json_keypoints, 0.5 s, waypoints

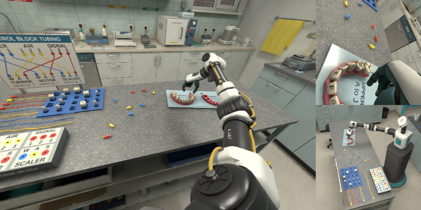R 404 -714 967, 6 -14 -99, 89 45 -1, 31, tips 15 15 124, 15 79 126, 6 43 72, -10 41 62, -22 40 55. Base. Head -46 35. Camera 97 -70 1385, 51 -58 -63, -71 -70 6
{"arm": {"points": [396.8, -697.5, 1085.2, 381.9, -725.9, 966.8, 427.1, -702.9, 966.4], "thumb": [15.4, 15.1, 124.4], "index": [15.0, 78.6, 125.7], "middle": [6.1, 42.9, 71.8], "ring": [-9.8, 40.9, 62.1], "little": [-22.2, 39.8, 55.1]}, "base": [0.0, 0.0, 0.000], "head": [-0.799, 0.618]}

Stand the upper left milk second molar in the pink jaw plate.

{"arm": {"points": [527.6, -559.7, 1090.6, 503.3, -571.0, 970.9, 553.6, -562.1, 970.8], "thumb": [15.5, 15.1, 124.4], "index": [15.1, 79.3, 125.6], "middle": [6.1, 43.8, 74.3], "ring": [-9.8, 40.8, 65.2], "little": [-21.1, 39.5, 58.7]}}
